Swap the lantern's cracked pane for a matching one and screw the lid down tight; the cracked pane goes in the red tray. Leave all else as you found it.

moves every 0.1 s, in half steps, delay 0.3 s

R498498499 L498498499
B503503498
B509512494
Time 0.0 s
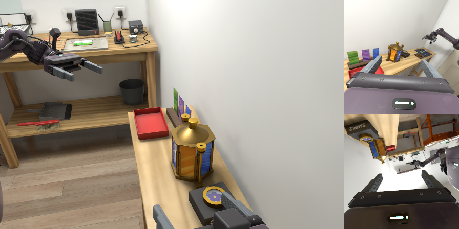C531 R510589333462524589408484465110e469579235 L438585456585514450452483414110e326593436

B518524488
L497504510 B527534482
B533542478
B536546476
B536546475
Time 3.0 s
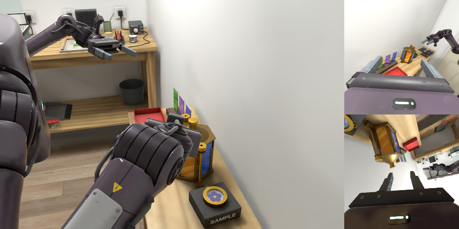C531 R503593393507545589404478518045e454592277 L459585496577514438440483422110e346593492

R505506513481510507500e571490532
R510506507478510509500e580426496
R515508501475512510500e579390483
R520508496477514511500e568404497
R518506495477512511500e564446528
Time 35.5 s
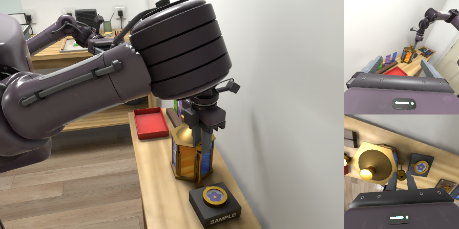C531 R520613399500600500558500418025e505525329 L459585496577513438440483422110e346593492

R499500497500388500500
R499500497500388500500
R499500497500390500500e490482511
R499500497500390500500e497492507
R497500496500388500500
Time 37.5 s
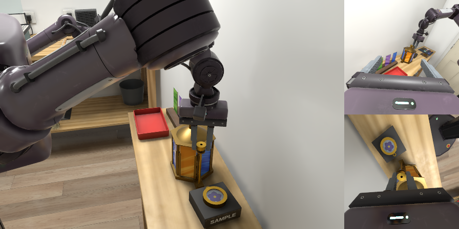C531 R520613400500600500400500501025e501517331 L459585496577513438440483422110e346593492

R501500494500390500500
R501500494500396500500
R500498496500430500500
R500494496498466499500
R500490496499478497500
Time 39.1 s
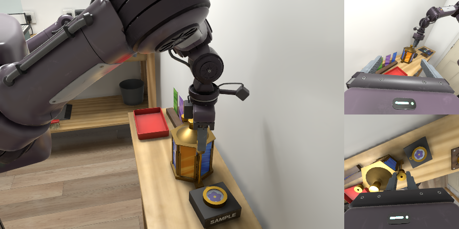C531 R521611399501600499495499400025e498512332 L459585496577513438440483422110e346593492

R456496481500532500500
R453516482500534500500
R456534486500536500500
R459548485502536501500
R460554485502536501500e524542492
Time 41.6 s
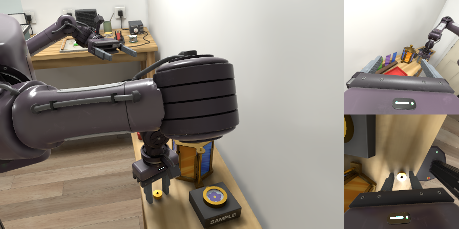C531 R492646389500600500420500440042e509539328 L459585496577513438440483422110e346593492

R500474500500502500500
R502446501500504500503
R504420511502512501500
R508406521500522500500
R513400528500528500500
R514402531500530500500e483450512
R516404536500532500500e475434524
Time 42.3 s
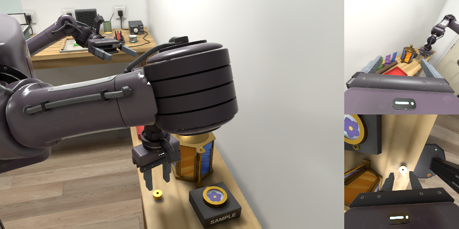C531 R493633391500600501416500446042e507534325 L459585496577513438440483422110e346593492

R519410544500532500500e470426535
R524422556500532500500e472438549
R530436563500530500500e481460558
R525460554500524500500e491480551
R519478540500516500500e489482541
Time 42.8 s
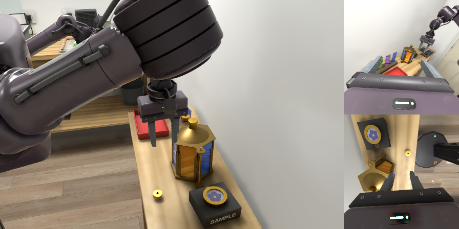C531 R497607402501600500404501473045e501518329 L459585496577513438440483422110e346593492

R519486540500516500500e487480547
R523488553501520498500e489488559
R532498573503524499500e496504578
R537508584500528500500
R533516574500526500500
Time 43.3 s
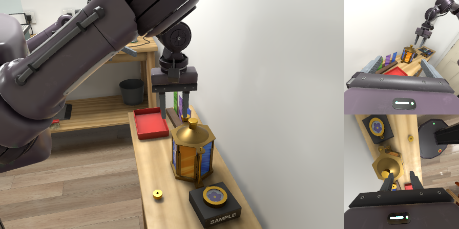C531 R504598417500600500400500493045e497510342 L459585496577514438440483422110e346593492

R523518553501526498500
R511512523501554498500
R502502501503586499500e504512511
R498498495503600499500e501504503
R500498496501604498500e499502506
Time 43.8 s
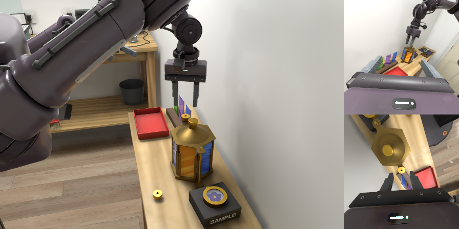C531 R512601436500600499402501521045e496513363 L459585496577513438440483422110e346593492

R499500497500604500500e498500508
R498500499500604500500e499502506
R499498497500604500500e497502505
R498498495500604500500e500504504
R498498495500604500500e500502504
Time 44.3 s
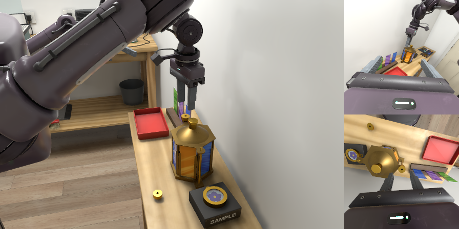C531 R512602436500600499460501592045e496515363 L459585496577513438440483422110e346593492

R499500497500604500500e497500505
R499500497501602498500e499502506
R499498497501604498500e498500504
R497498496500604500500e500502504
R497498496502604501500e500502504
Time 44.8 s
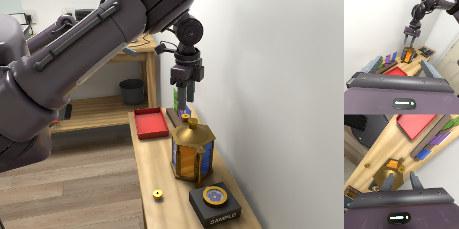C531 R512602436500600499554501584045e496515364 L459585496577514438440483422110e346593492

R499500497502604501500e503506504
R499500497500596500500e500504504
R499500497500560500500
hold
hold
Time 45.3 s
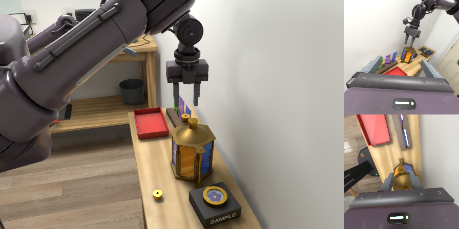C531 R512602436499600500600501502045e496515363 L459585496577513438440483422110e346593492

R497498496500500500500
hold
R499502497500500500490
R499518497
R497534496
R498544495
R500546496501500498500
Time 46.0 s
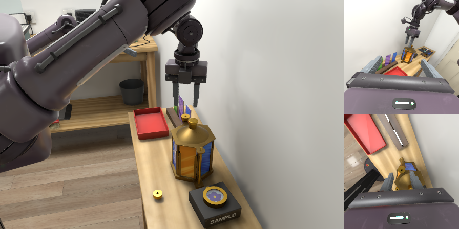C531 R512602436499600500599501484045e497516363 L459585496577513438440483422110e346593492

R499536497e505514507
R499522497500500500465
R497510496500500500500
hold
R497504496500502500500
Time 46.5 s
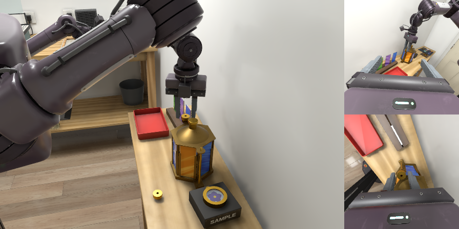C531 R512613436500600500599500484035e499521364 L459585496577514438440483422110e346593492

hold
hold
R497502496500454500500
R497502496500406500500
R497502496500390500500e480474510
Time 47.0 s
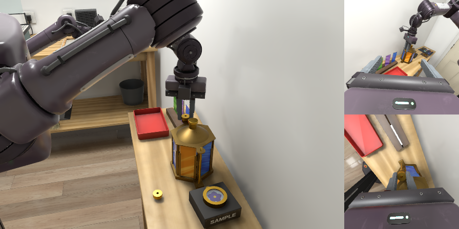C531 R512613436500600500599500483023e499521365 L459585496577513438440483422110e346593492

R499502497500388500500
R499502497500388500500
R499502497500388500500
R499502497500388500500e486488511
R499502497500388500500e495498506
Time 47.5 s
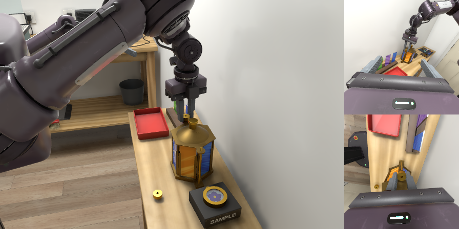C531 R512613436500600500583500555023e496516366 L459585496577513438440483422110e346593492

R499502497500388500500e499502506
R499502497500388500500e499502506
R499502497500388500500e499502506
R499502497500388500500e501504507
R499502497500386500500e502506505
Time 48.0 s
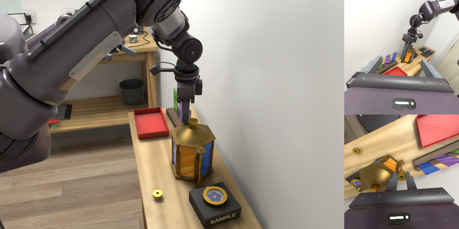C531 R512613436500600500494500600023e493513366 L459585496577513438440483422110e346593492

R499502497500386500500e499504506
R499502497500388500500e498502508
R499502497500388500500e501504507
R499502497500388500500e502506505
R499502497500388500500e499504506
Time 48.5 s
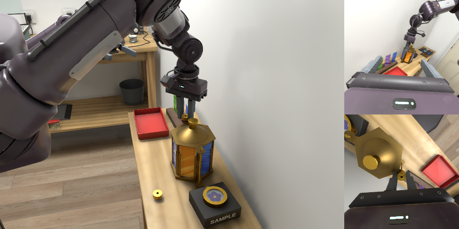C531 R512613436500600500410500544023e493512367 L459585496577513438440483422110e346593492

R499502497500388500500e499502506
R499502497500388500500e500504504
R499502497500388500500e502506505
R499502497500396500512
R497502496500434500500e497498507
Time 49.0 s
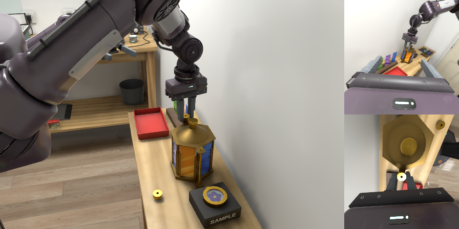C531 R512613436500600500417500445023e493512367 L459585496577513438440483422110e346593492

hold
R497502496500494500500
R499502497
hold
R499498497501508498500
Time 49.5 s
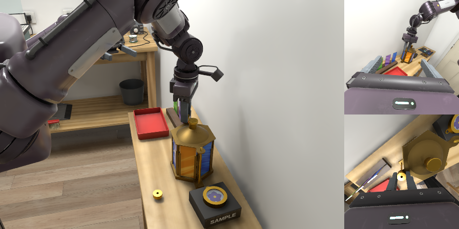C531 R512613436500600500472500404029e492512367 L459585496577513438440483422110e346593492

R499498497501548498500
R499498497500588500500
R499498497500606500500
R499500497500610500500
R499500497500610500500
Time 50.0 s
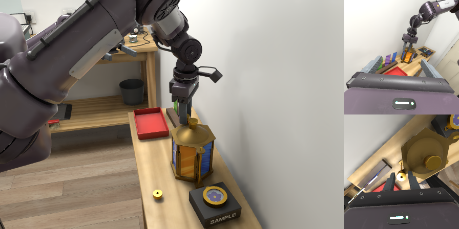C531 R511614436500600500459500409035e493513367 L459585496577513438440483422110e346593492

R499498497503610499500
R497498496501612498500
R498500495500612500500
R499500497500610500500e505514503
R499498497500610500500e500504504
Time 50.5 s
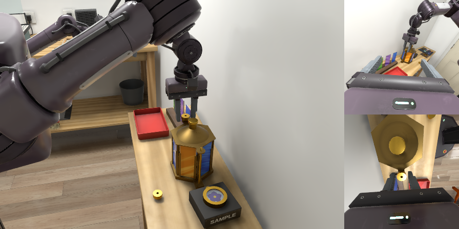C531 R512614436500600500401500488035e499520365 L459585496577513438440483422110e346593492

R499498497500610500500e497500505
R499498497500610500500e498502504
R499498497501610498500e498500504
R499500497501610498500e498498504
R500500496500612500500e500502504
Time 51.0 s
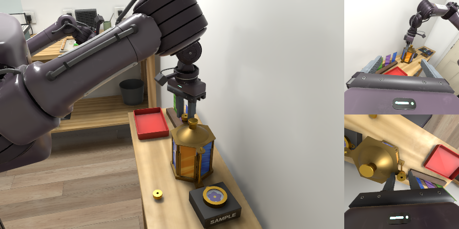C531 R512614436500600500440500580035e501524364 L459585496577513438440483422110e346593492

R497498496500612500500e497500505
R499498497500610500500e498502504
R499498497500610500500e500504504
R499500497500610500500e498500504
R499500497500610500500e500502504
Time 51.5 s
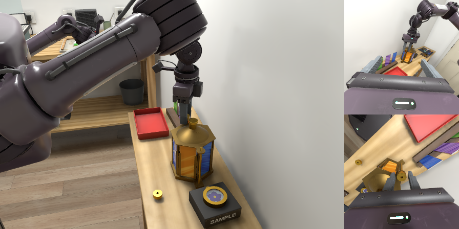C531 R512614436500600500540500592035e501524364 L459585496577513438440483422110e346593492

R497498496500610500500e500504504
R499498497501604498500e501504503
R499498497501564498500
R499498497500522500500
hold
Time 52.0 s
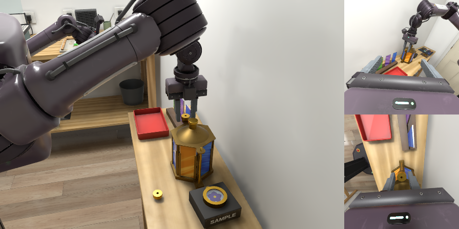C531 R512614436500600500599500512035e501524364 L459585496577513438440483422110e346593492

R497500496502500501465
hold
R499498497500500500500
R499498497
hold
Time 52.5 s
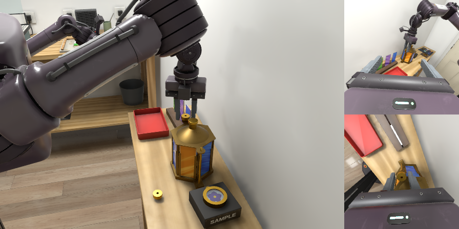C531 R512614436500600500599500483035e502524364 L459585496577513438440483422110e346593492

hold
R499498497500492500500
R499498497500454500500
R499498497500412500500e485478508
R499498497500392500500
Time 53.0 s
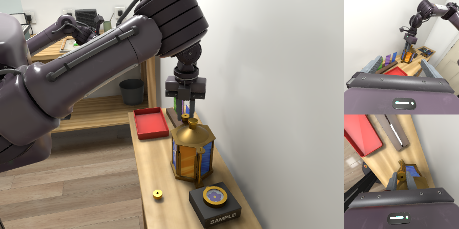C531 R512614436500600500599500484024e502524364 L459585496577513438440483422110e346593492

R499498497500390500500
R499498497500390500500e479472512
R499498497500390500500
R499498497500388500500
R497498496500390500500
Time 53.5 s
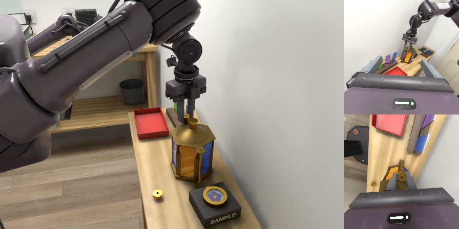C531 R512614436500600500577500564024e499519365 L459585496577513438440483422110e346593492

R497498496500390500500e487488509
R499498497500390500500e497498507
R497498496500388500500
R497498496500390500500e495498506
R497498496500390500500e503506504
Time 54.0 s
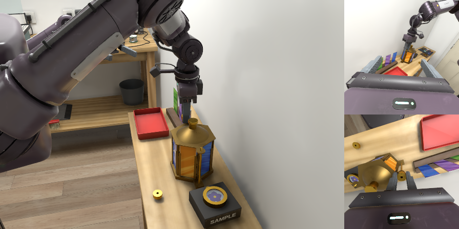C531 R512614436500600500483500599024e494513366 L459585496577513438440483422110e346593492

R499498497500388500500e503506504
R499498497500390500500e499502506
R499498497500390500500e497502505
R499498497500390500500e500502504
R499498497500390500500e501504503
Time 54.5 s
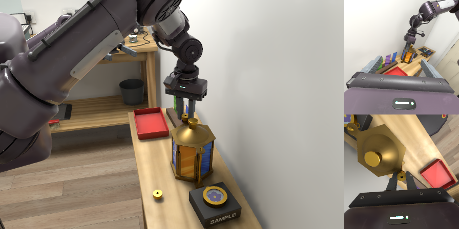C531 R512614436500600500406500534024e493512367 L459585496577513438440483422110e346593492

R499498497500390500500e498502504
R499498497500390500500e497500505
R499498497500390500500e500502504
R499498497500398500512
R499498497500436500500
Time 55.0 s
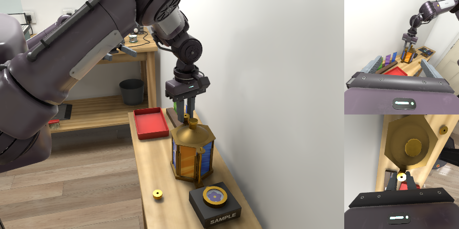C531 R512614436500600500423500436024e493512367 L459585496577513438440483422110e346593492

R499498497500476500500
R499498497500494500500
hold
hold
hold
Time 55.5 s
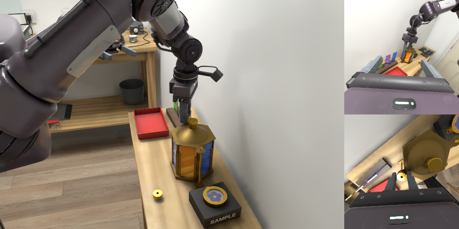C531 R512614436500600500473500404035e491511367 L459585496577513438440483422110e346593492

hold
R497500496500546500500
R499500497500594500500
R500500496500610500500
R500498496500610500500
R497498496500610500500
R499498497500610500500
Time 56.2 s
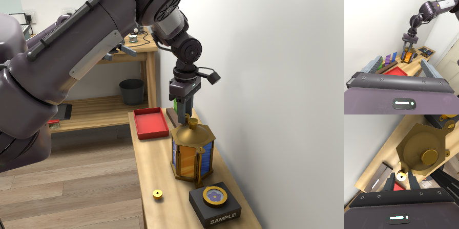C531 R511614436500600500442500418036e494513367 L459585496577513438440483422110e346593492

R499500497501610498500
R499500497501610498500
R499498497500610500500e513524502
R499498497500610500500e503510504
R499500497500612500500e498500504
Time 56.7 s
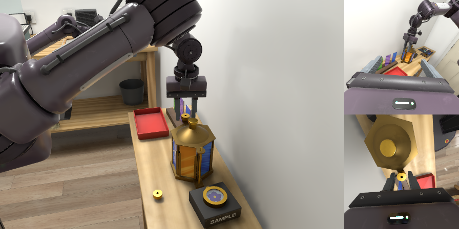C531 R512614436500600500400500509036e500521364 L459585496577513438440483422110e346593492

R497498496500610500500e498500504
R497498496500610500500e498498504
R499500497501610498500e500504504
R499498497501610498500e500502504
R500498496500612500500e497500505
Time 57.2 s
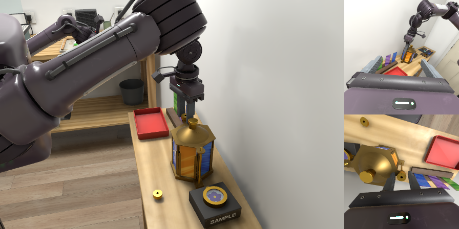C531 R512614436500600500458500591036e501524364 L459585496577513438440483422110e346593492

R500498496500612500500e498502504
R499500497500610500500e497500505
R499500497500610500500e499502506
R499498497500610500500e500502504
R499498497502610501500e501504503
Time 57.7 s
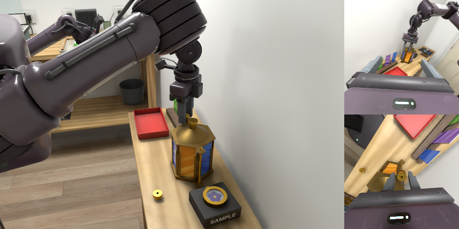C531 R512614436500600500558500582036e501524364 L459585496577513438440483422110e346593492

R499498497501610498500e501504503
R497500496500612500500e499502506
R497500496500612500500e499504506
R499498497500610500500
R499498497500602500500e502506501
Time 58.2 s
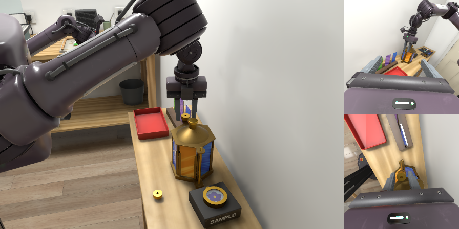C531 R512614436500600500600500491036e501524364 L459585496577513438440483422110e346593492

R499500497500564500500
R497498496500522500500
R497498496
R499498497500500500465
hold
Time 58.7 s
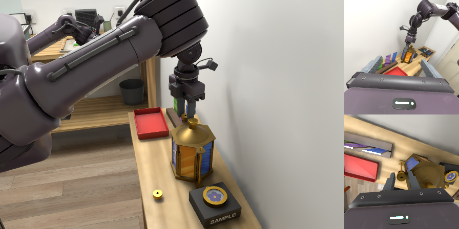C531 R512614436500600500555500417036e502525364 L459585496577513438440483422110e346593492

hold
hold
hold
hold
R497500496502492501500
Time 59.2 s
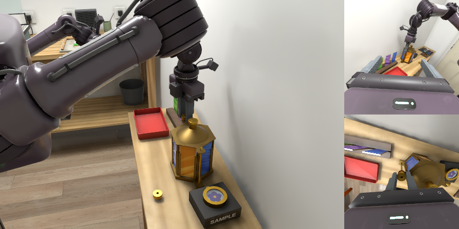C531 R512614436500600499554499416025e502525364 L459585496577513438440483422110e346593492

R497500496502454501500e492486503
R499500497500412500500
R499500497500392500500
R499500497500390500500e482474509
R499500497500390500500
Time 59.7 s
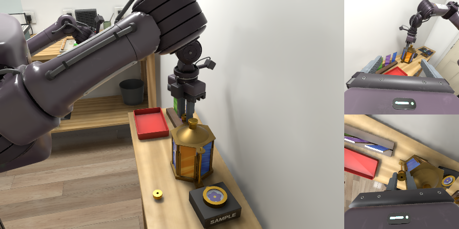C531 R512614436500600500572500431024e501523364 L459585496577513438440483422110e346593492

R499500497500388500500
R499500497500390500500e477474511
R499500497500390500500
R499500497500390500500e487488509
R499500497500390500500e497500505
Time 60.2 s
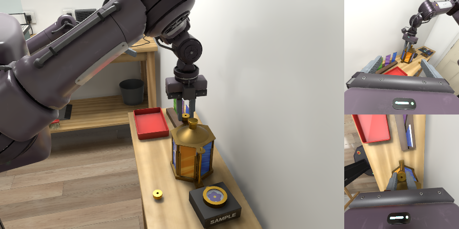C531 R512614436500600500596500528023e497516365 L459585496577513438440483422110e346593492

R499500497500390500500e497500505
R499500497500388500500e497500505
R499500497500388500500e500504504
R499498497500390500500e503506504
R499500497500390500500e500504504
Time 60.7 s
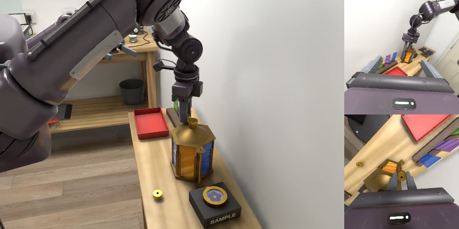C531 R512613436500600500524500597023e493512367 L459585496577513438440483422110e346593492

R499500497500390500500e499502506
R499500497500390500500e500504504
R499500497500390500500e502504505
R499498497500388500500e499502506
R499498497500390500500e497500505
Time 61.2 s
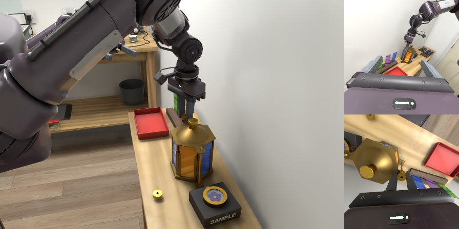C531 R512613436500600500428500570023e493512367 L459585496577513438440483422110e346593492

R499500497500390500500e500504504
R499500497500390500500e502504505
R499500497500390500500e499502506
R499500497500388500500e497502505
R499498497500390500500e500504504
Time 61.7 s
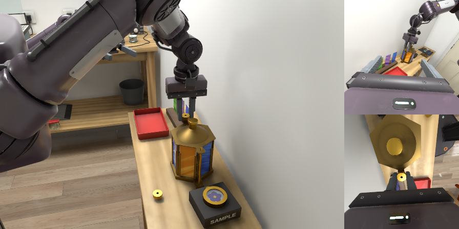C531 R512613436500600500404500473023e493512367 L459585496577513438440483422110e346593492

R499498497500400500512
R499500497500436500500
R499500497500474500500
hold
hold
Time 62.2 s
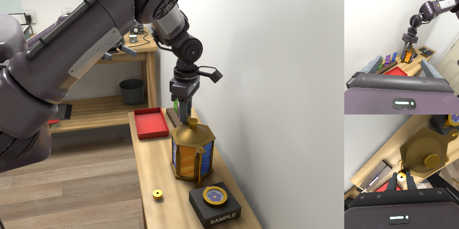C531 R512613436500600500468500405023e492511367 L459585496577513438440483422110e346593492

hold
hold
R497498496
hold
hold
hold
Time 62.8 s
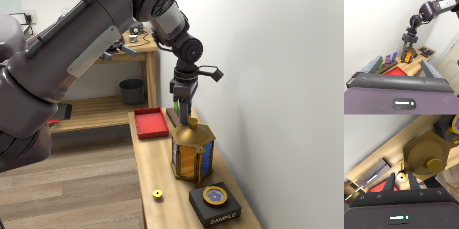C531 R512614436500600500473500404035e492511367 L459585496577513438440483422110e346593492

R499498497500546500500
R499498497500594500500
R500500496500610500500
R500500496500610500500
R499498497500610500500
